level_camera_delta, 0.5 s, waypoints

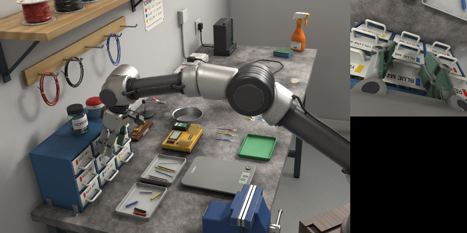R -263 684 1133, -31 94 12, -37 0 -93, 61. Camera 1737, -4 47 88, 100 8 0

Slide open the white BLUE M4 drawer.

R527500490500500500490
